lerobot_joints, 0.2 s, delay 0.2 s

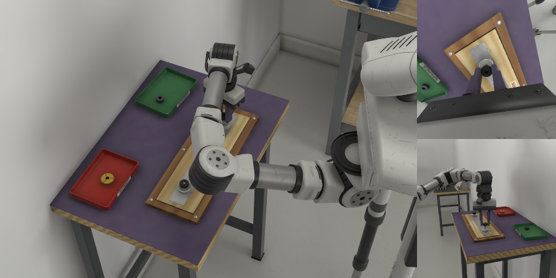R joints -18 108 81 113 71 91 -148, 567 -291 61, 1 0 -100, -78 62 -1, 23. Torso joints 523. Base. Camera 492 1043 1496, 6 -65 -75, -100 -6 -3
{"j1.pos": -17.7, "j2.pos": 107.6, "j3.pos": 81.3, "j4.pos": 113.1, "j5.pos": 70.8, "j6.pos": 90.7, "j7.pos": -148.4, "grip.pos": 21, "t1.pos": 522.8, "forward.pos": 0.0, "left.pos": 0.0, "turn_left.pos": 0.0}

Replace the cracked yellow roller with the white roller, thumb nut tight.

{"j1.pos": -17.8, "j2.pos": 107.1, "j3.pos": 82.2, "j4.pos": 113.5, "j5.pos": 71.6, "j6.pos": 90.0, "j7.pos": -148.5, "grip.pos": 11, "t1.pos": 522.8, "forward.pos": 0.0, "left.pos": 0.0, "turn_left.pos": 0.0}
